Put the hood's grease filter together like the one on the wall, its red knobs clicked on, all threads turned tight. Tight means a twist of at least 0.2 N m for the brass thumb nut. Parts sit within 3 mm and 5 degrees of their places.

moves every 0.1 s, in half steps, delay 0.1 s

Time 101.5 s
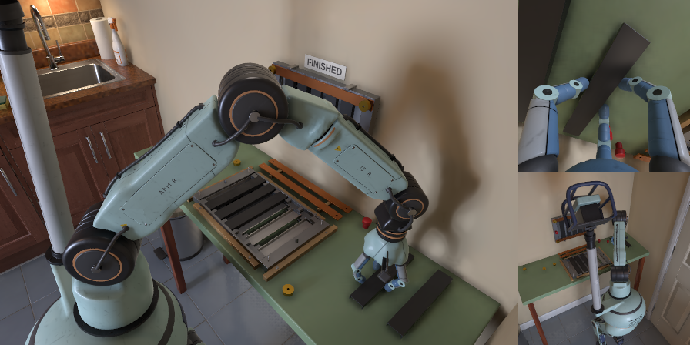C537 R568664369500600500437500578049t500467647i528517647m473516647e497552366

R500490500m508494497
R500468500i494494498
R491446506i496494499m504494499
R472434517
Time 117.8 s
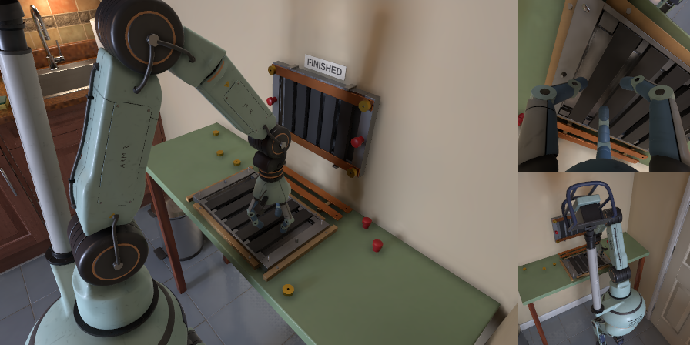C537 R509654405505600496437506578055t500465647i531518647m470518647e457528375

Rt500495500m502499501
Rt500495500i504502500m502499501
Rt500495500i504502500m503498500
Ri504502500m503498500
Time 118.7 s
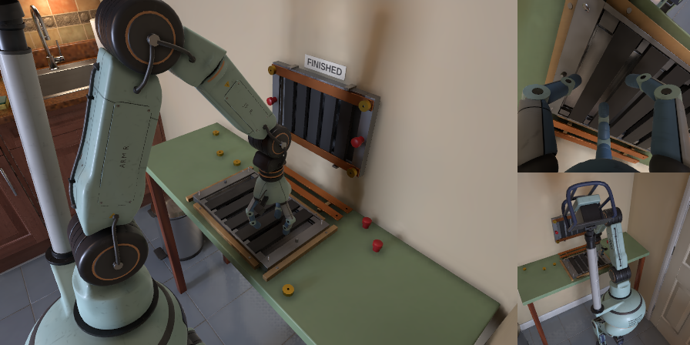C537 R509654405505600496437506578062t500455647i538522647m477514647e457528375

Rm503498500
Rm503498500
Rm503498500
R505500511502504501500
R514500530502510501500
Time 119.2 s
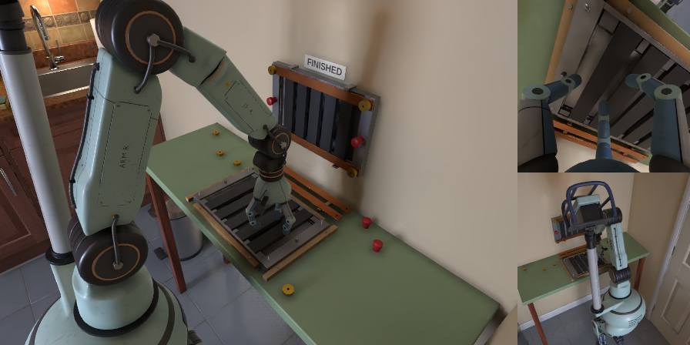C537 R509654406505600496438506578058t500455647i538522647m481511647e457528375

R524502554503516499500
R536504576504524501500
R542506590504530501500
R543506595504532501500
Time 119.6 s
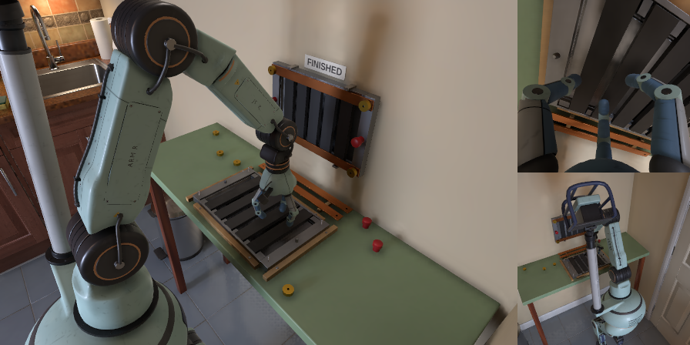C537 R515655419504600498450504586058t500455647i538522647m482511647e464533383

R545504596506532502500
R544504593506530502500
R540504588504528501500
R533504577504524501500
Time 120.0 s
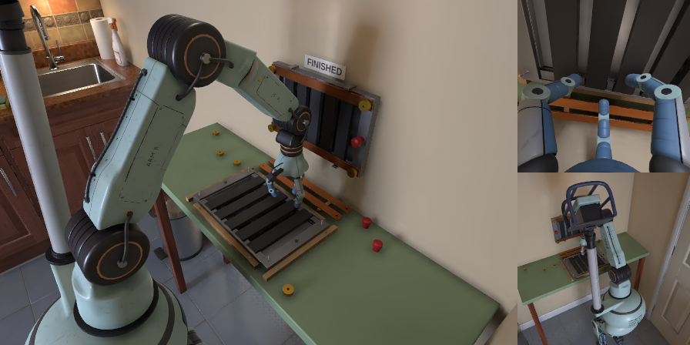C537 R524656437503600500469501595058t500455647i538522647m482511647e471540391

R527502561503520502500
R518502538503514502500
R508502520
R503500507501502498500
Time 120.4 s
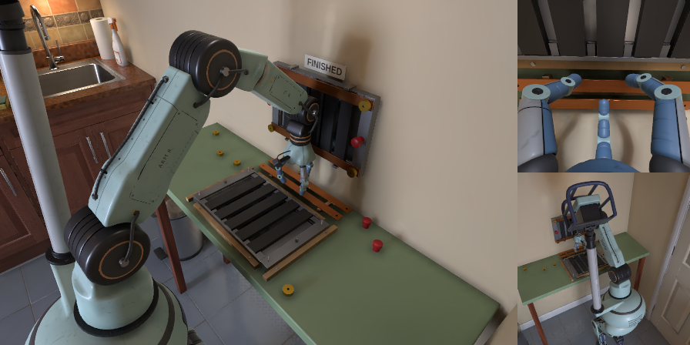C537 R530656451501600501484499599058t500455647i538522647m482511647e476548398

Rm500500499
hold
hold
R502516501
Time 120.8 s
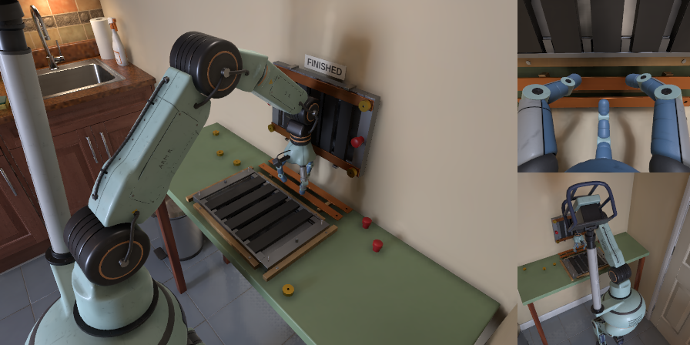C537 R530656451502600502485498599057t500455647i538522647m482510646e476547398

R501530503497498501500
R499534502m500500501
R500526500499498502500
R500516500
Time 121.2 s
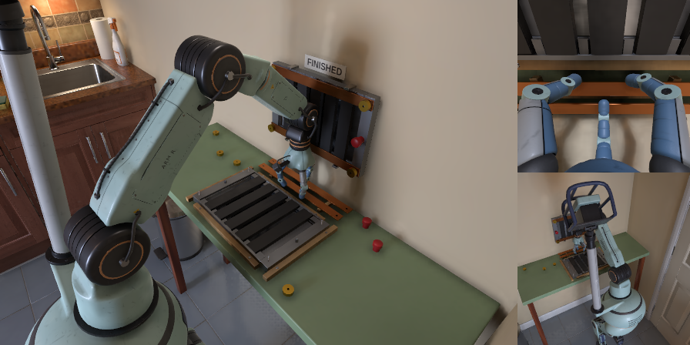C537 R530662452502600502484499599058t500455647i538522647m482511646e477550400

hold
R500502500m497502501
R500500500m495502501
Rm494503502
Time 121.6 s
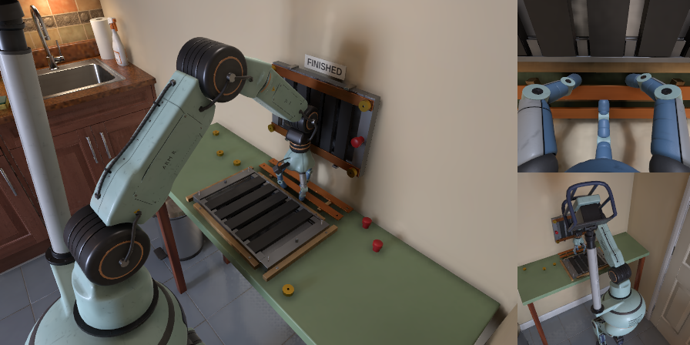C537 R530663452502600502484499599057t500455647i538522647m483510646e478551401

R500502500m494503502
R500504500500502500500
Rm498502501
Rm500501500
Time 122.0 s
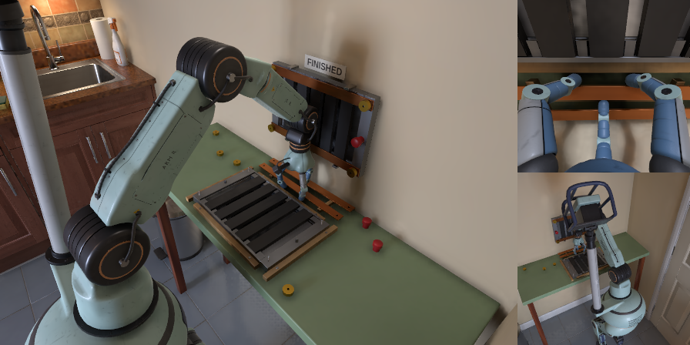C537 R530663452502600502485499599059t500455647i538522647m480511647e478551401

Rm502500500
Rm503499499
R498502499m504498499
R498500499m504498499
R500498500
Rm501499500
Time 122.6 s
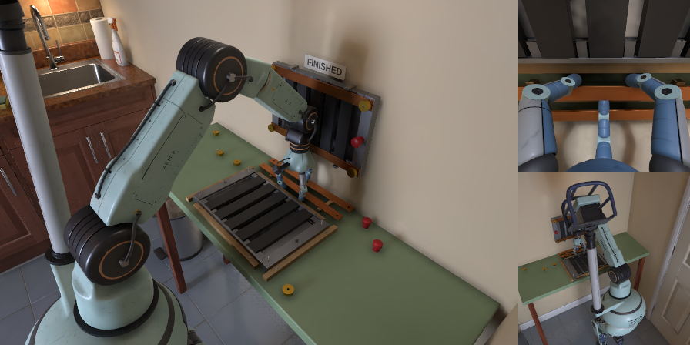C537 R530663452502600502485499599056t500455647i539522647m484510646e478551401

Rm499500501
Rm497501501
hold
Rt500505500i496498500m505497500
Rm505497500
Rt500505500i496498500m506497499
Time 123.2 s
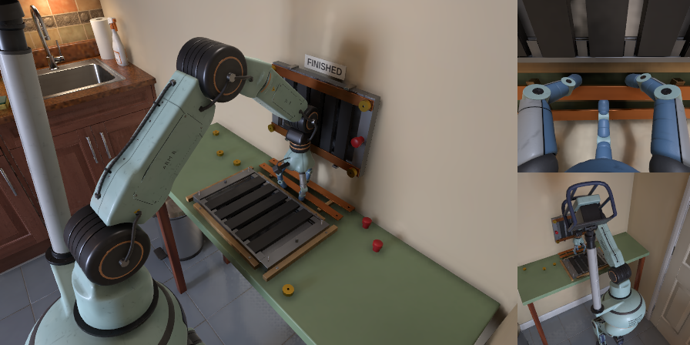C537 R530663452502600502485499599053t500458647i537521647m484509648e478551401

R498500499t500505500i500501500m501500499
Rt500502499i497499499m506497497
R500500500t500504499i493497499m509495496
Rm509494496
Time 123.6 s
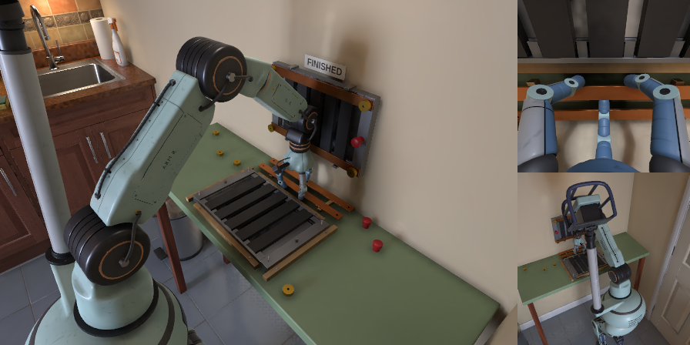C537 R529663452502600502485499599051t500460647i536521646m484510647e478550400

hold
Ri494499499
Rt500504499
Ri495500499
hold
hold
hold
Ri494501500
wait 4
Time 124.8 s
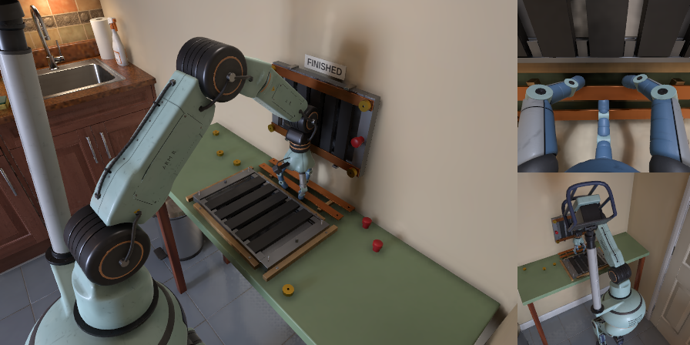C537 R530663452502600502485499599049t500460646i534519647m484509647e478550401

hold
R498478499
R495458497
R476456482
R458468465
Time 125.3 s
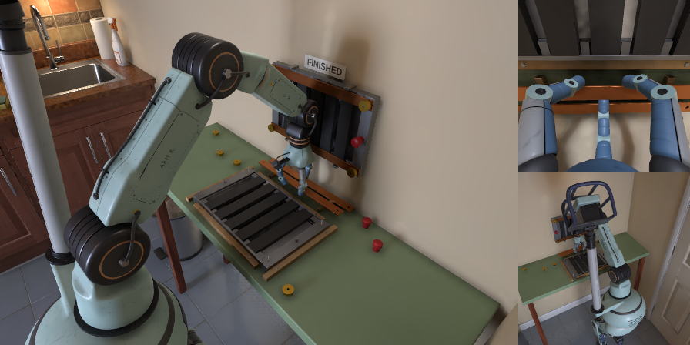C537 R528657451502600502485499599049t500460646i534519647m484509647e476548399

R460484466
R473494480
R487498491
hold
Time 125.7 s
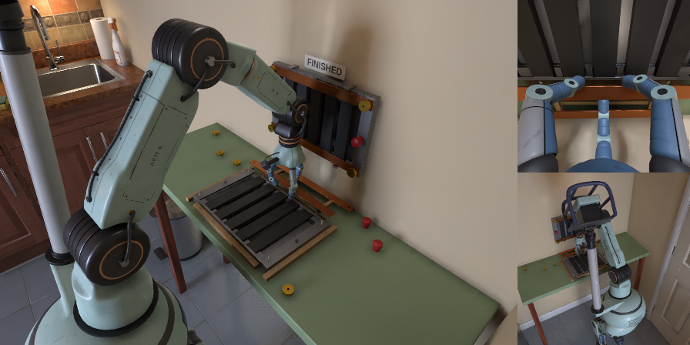C537 R521654445502600502485499599049t500460646i534519647m484509647e470541394

hold
hold
hold
R490502489
R482504481502500501500
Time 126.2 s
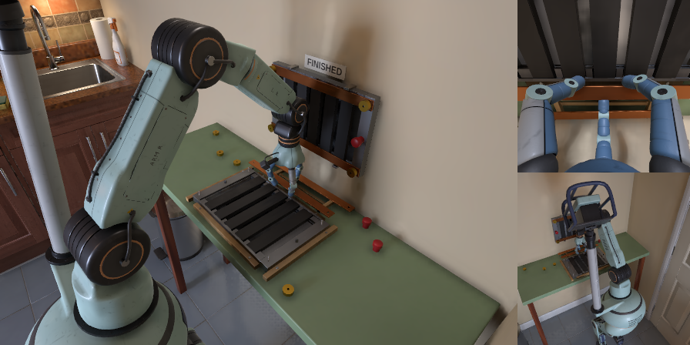C537 R520655444502600501485499599049t500460646i534519647m484509647e470540393

R480506482
R484508485502500501500
R491510492
R497512498
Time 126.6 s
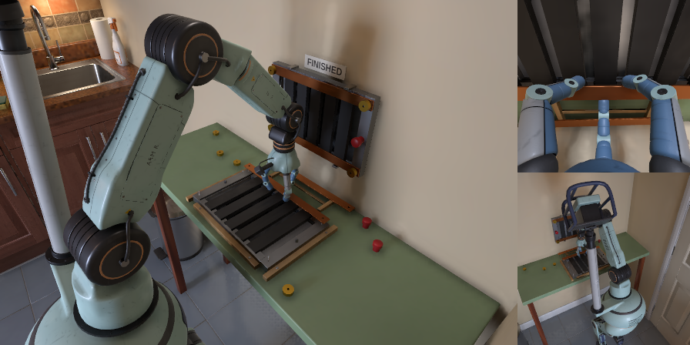C537 R517656441501600503485497599049t500460646i534519647m484509647e468539391

R500514500
R502510501
hold
R500502500
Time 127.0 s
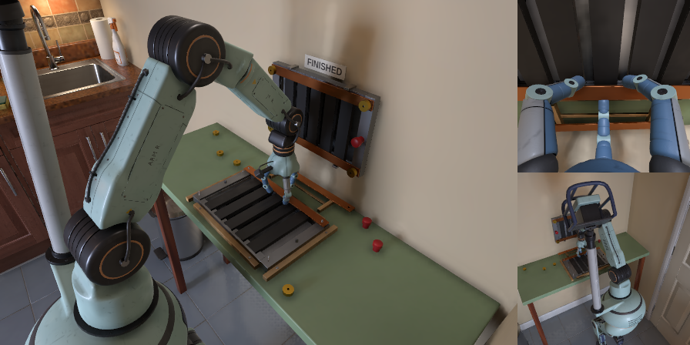C537 R517658441501600503485497599049t500460646i534519647m484509647e469540392

hold
hold
Rt500496500i503502500m499501500
hold
Rt500495500i504502500m496502501
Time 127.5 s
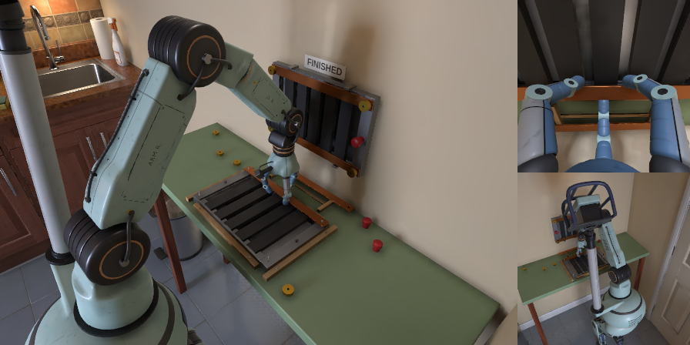C537 R517659441501600503485497599052t500458646i535520647m483510648e469540392

Rt500495500i503502500m496502501
Rt500499500i503503500
Rt500501500i503503500m496502501
Ri503503500m496502501
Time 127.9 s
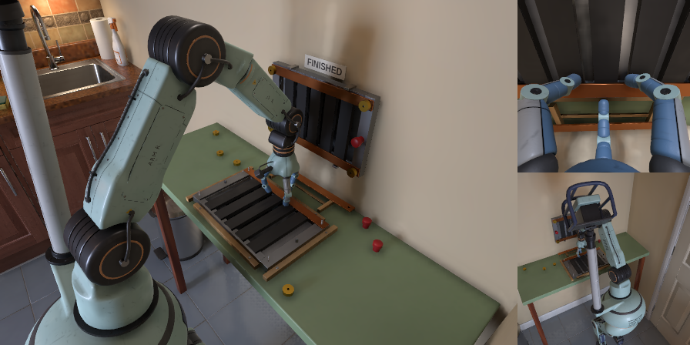C537 R517659441501600503485497599059t500455646i538522647m480512649e469540392

Ri503502500m496502501
Rt500501500i502500500m496502501
Ri501499501m496502501
Ri500497501m496502501
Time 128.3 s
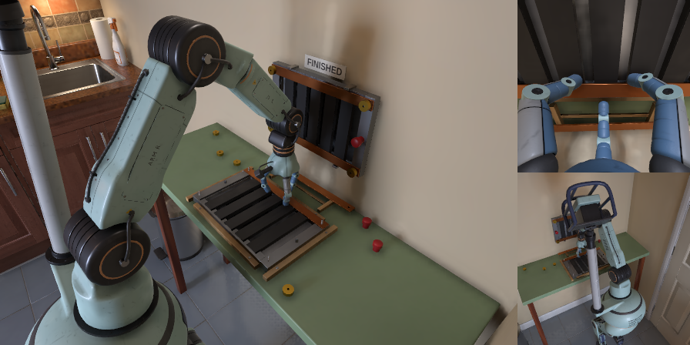C537 R517659441501600503485497599063t500457646i540523647m475514650e469540392

Rm496502501
R502500501i498496500m483510501
R511492509i497497500m483510501
R525486521i496498499m484510500
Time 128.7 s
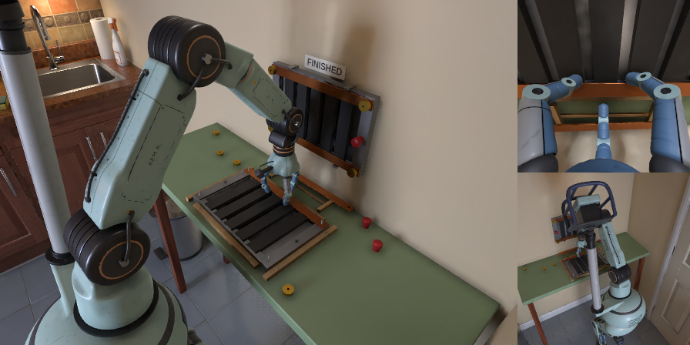C537 R518658442501600503485497599071t500457646i539520647m462521652e470540392

R541490536t500499500i499501499m487508497
R550496547498500499500i501503500m488507497
R541500539i502503500m488507496
R527500525t500499501m491506497
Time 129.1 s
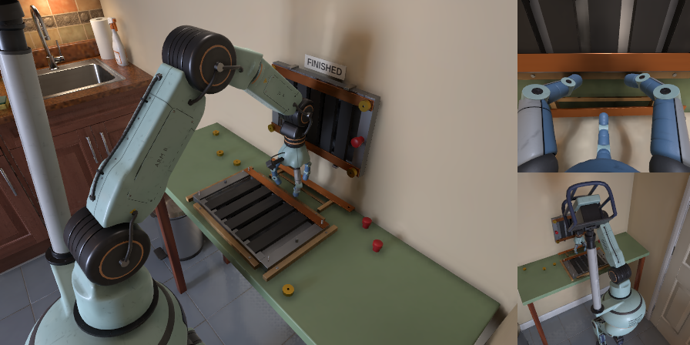C537 R526656449501600502485498599081t500456646i538521647m449529649e473544396

R514500512
hold
Rm497501499
Rm495502499
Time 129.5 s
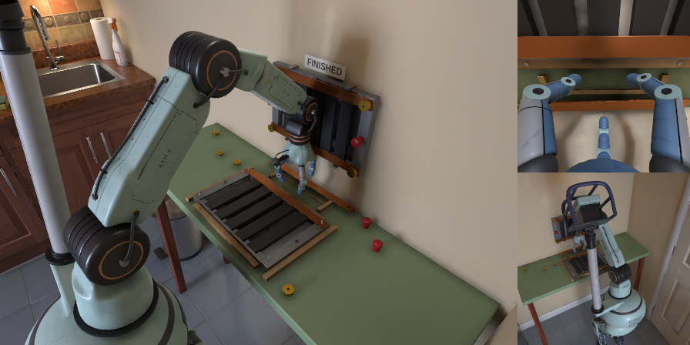C537 R528656452502600502485498599087t500455647i539522647m444533647e476547398

Rm493503498
Rm491504497
Rm490504497
Rm490505497
R503500502m493503498
R508510505m493504498
R512522508499500497500m494504498
R512526508m495503499
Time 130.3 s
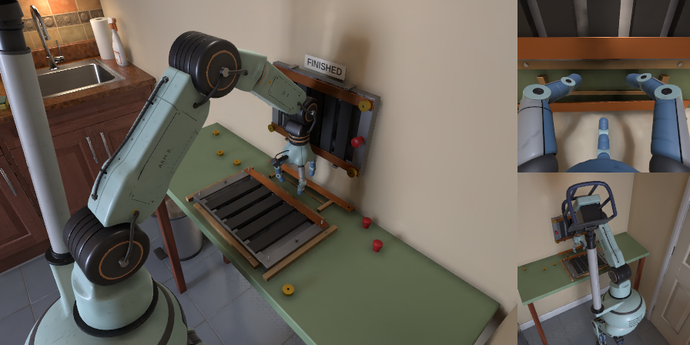C537 R529658452502600502485498599088t500455647i539522647m443532647e476548399

R508522505
R507516504
hold
hold
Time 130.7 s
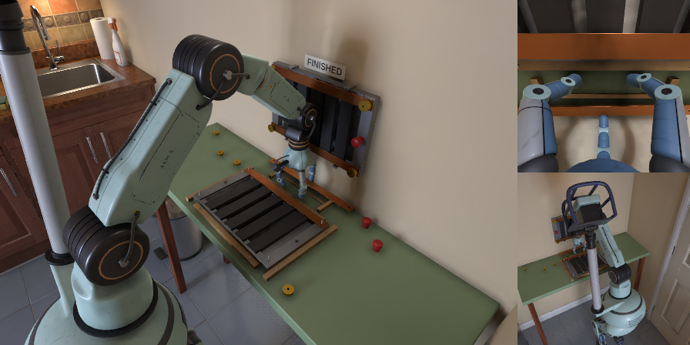C537 R529661452503600502485498599085t500455647i539522647m447531648e477549400

Rm495503499
Rm496502498
hold
hold
hold
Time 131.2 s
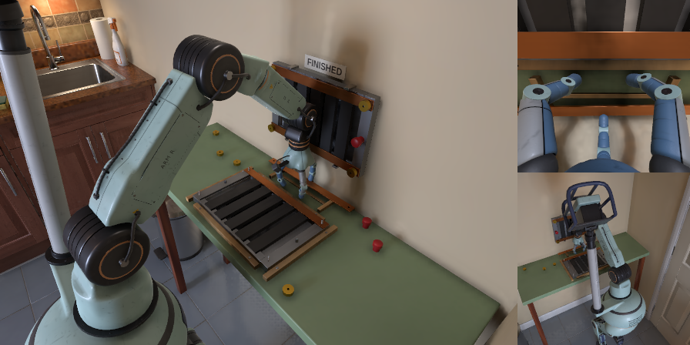C537 R530661452503600502485498599083t500455647i539522647m449529647e477549400

Rm495503499
hold
hold
hold
hold
hold
Rm496502499
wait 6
Rm496502499
hold
hold
Rm491505499
hold
hold
hold
Rm491505499
hold
hold
hold
hold
R502508504
R502512504
R503512502
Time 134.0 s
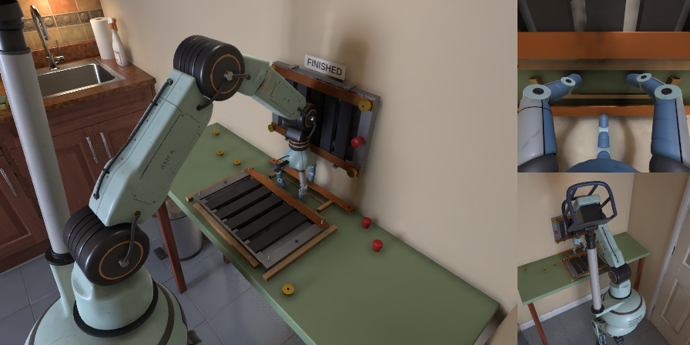C537 R529661452504600502485498599084t500455647i539522647m448529648e477550400

Rm492506499
hold
hold
Rm497502499
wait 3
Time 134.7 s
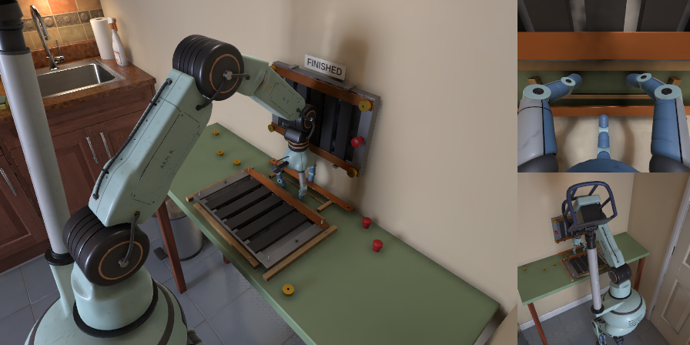C537 R530662452504600503485498599083t500455647i539522647m449529647e477549400

hold
Rm498502500
hold
hold
hold
Rm495504499
Rm497503499
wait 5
Rm498501500
hold
hold
Rm494504499
hold
Rm497503500
hold
hold
hold
hold
Rm498501500
hold
hold
R502502501
R500496500
R497488498497500505500m499501500
R493482496497500505500
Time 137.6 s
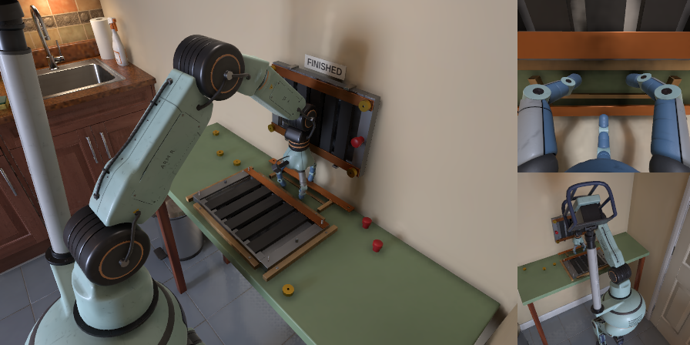C537 R529661452503600502485498599083t500455647i539522647m450529647e477549400

R492484495497500505500
R492488495
R496494495499500502500
hold
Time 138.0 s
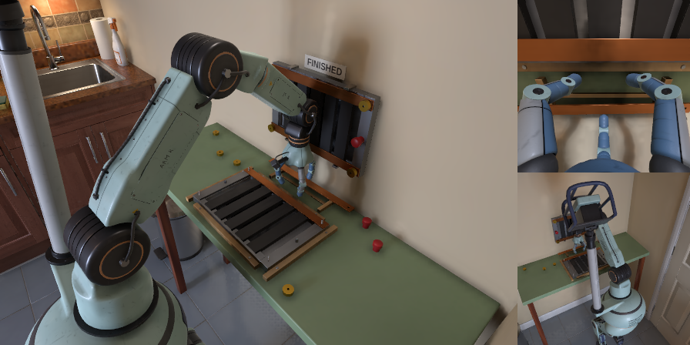C537 R528658451501600501485499599083t500455647i539522647m449530647e476548399

R500500500
hold
Rt500510500i493496500m492505499
Ri494497500m493504499
Rt500509500i494497500
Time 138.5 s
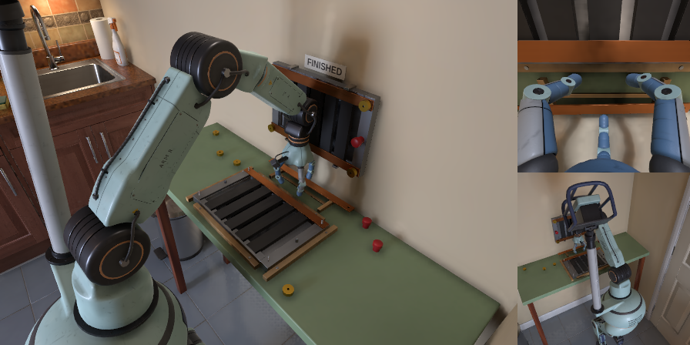C537 R528658451500600500485500599081t500460647i537521647m446532647e476548399

Rt500508500i494497500m496502500
Ri494497500
Ri494497500
Ri496497500m497501501
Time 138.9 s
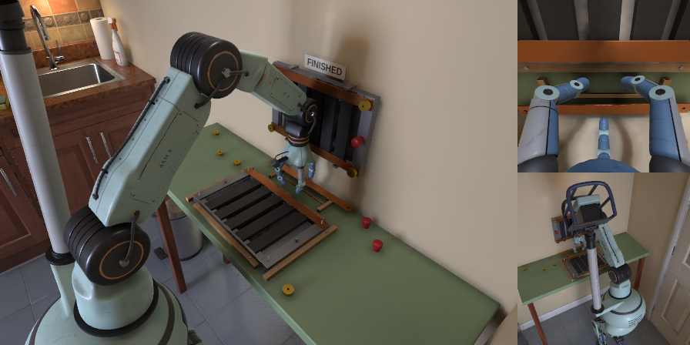C537 R528658451500600500485500599074t500469647i530518647m441534646e476548399

Rm497501500
Rm497502500
Rm499501500
hold
Rm499501500
Rm498502499
hold
R497500498498500503500
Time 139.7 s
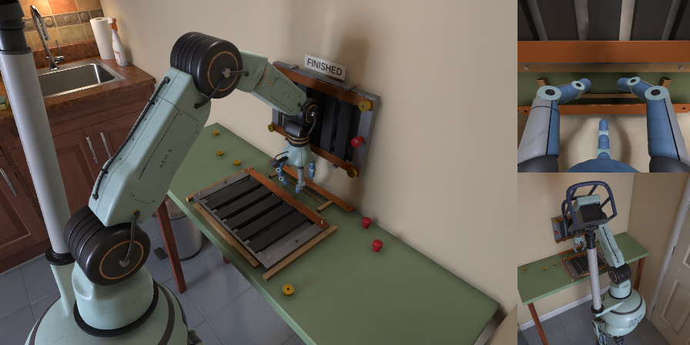C537 R528658451500600500485500599073t500470647i527515647m437536647e476548399

R493498496495502504500m498502499
R493498496495502504500m500500499
R493498496498500503500m501499500
hold
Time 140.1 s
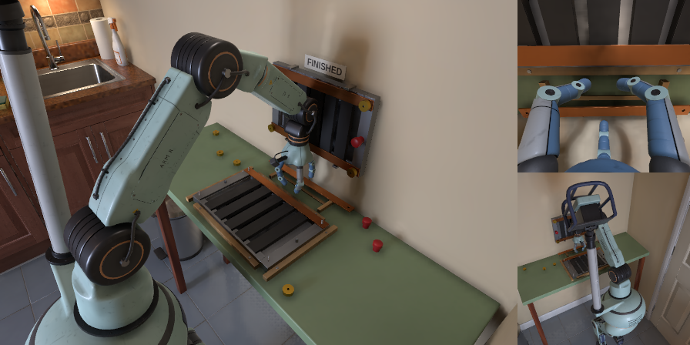C537 R526657450498600498486502599074t500470647i527515647m436537646e476548399

hold
hold
Rm503498503
Rm503498502
Rm502499502
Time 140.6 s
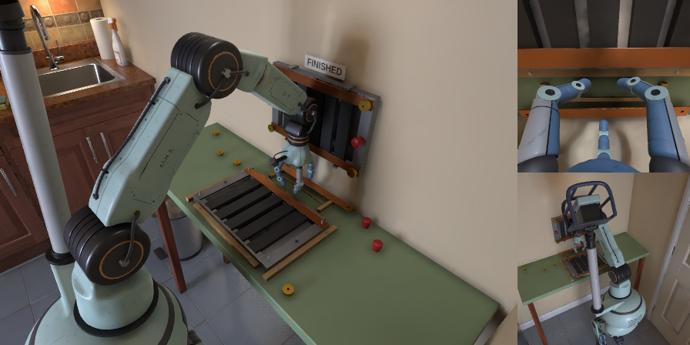C537 R526657450497600498485502599073t500470647i527515647m438536647e476548399

Rm498501501
Rm498501500
Rm497502500
Rm496502499
hold
Rm496502499
hold
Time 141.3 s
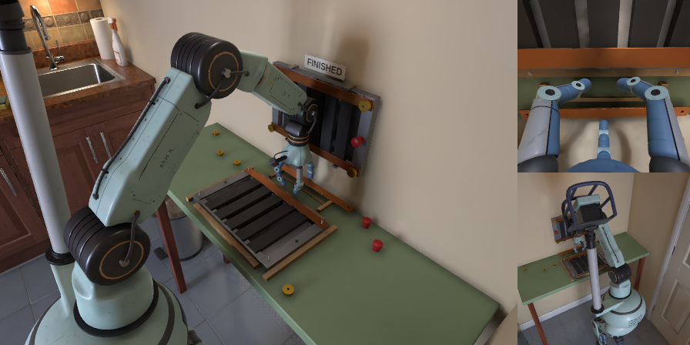C537 R526657450497600498485502599075t500470647i527515647m434538648e476548399

Rm497502500
Rm497501500
R500502500m498501500
R500506500
R500508500
R500508500
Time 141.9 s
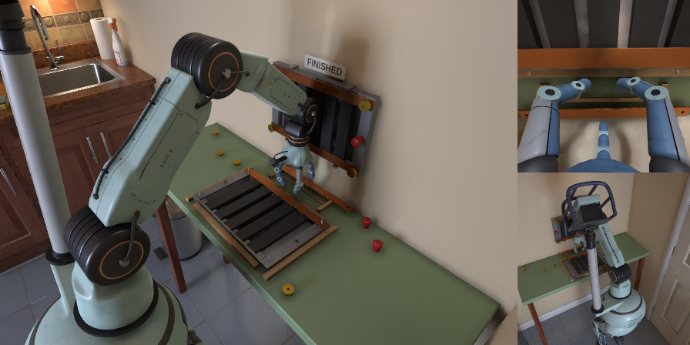C537 R526658450497600498485502599079t500470647i527515647m429541647e476548399

R500508500
hold
R500502500
hold
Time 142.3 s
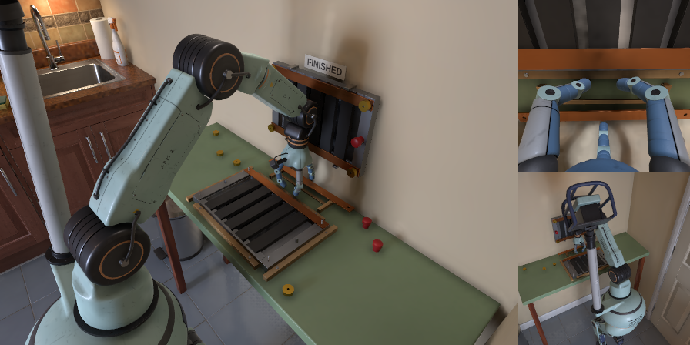C537 R526659450497600498485502599079t500470647i527515647m429541647e477549400

hold
R500504500
R500506500499500502500
R498504499
R495502497
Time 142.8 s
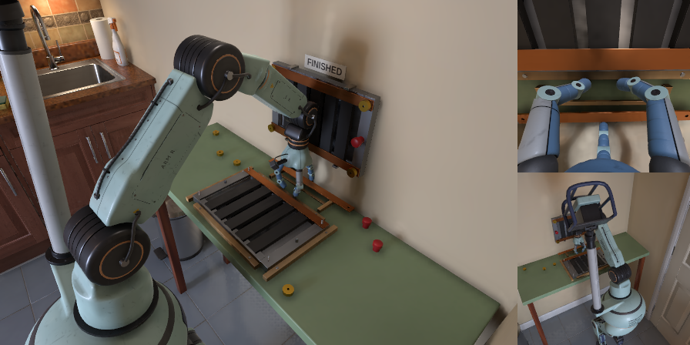C537 R526660450497600497485502599079t500470647i527515647m429541647e477549400

R492502495m499501499
R492502495499500502500m498502498
Rm498502498
Rm500501499
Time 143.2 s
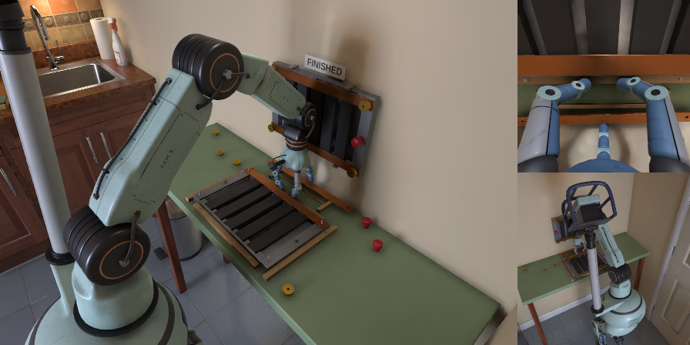C537 R525660449496600497485502599081t500470647i527515647m426542645e477549400

Rm503499501
hold
Rm503498502
hold
Rm503497503
hold
R500500500m503496503
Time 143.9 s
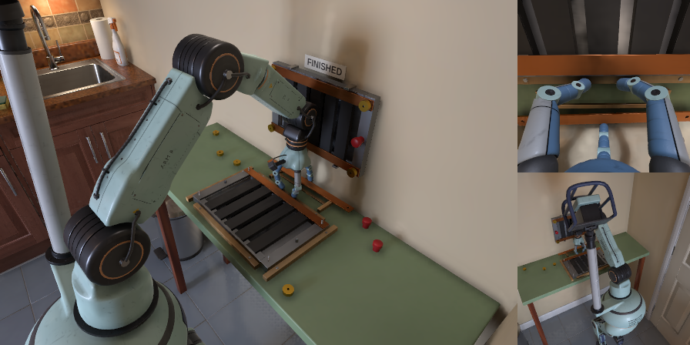C537 R525660449496600497485502599080t500470647i527515647m428542647e477549400

R503500502499500502500m505496502
R507502504498500503500m501498501
Rm497501498
hold
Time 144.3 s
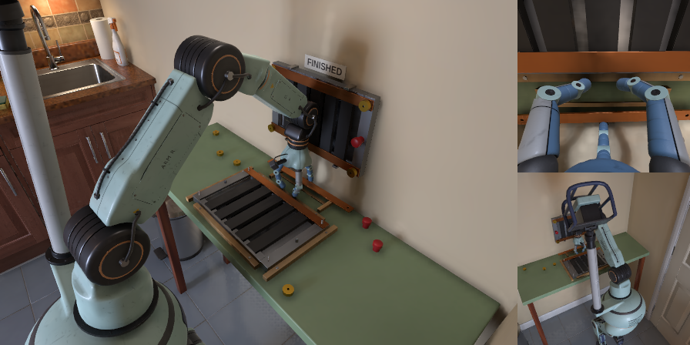C537 R526660449495600496485503599079t500470647i527515647m428541647e477550400

Rm497502498
R502500501m500501500
R502500501m502500501
Rm500501499
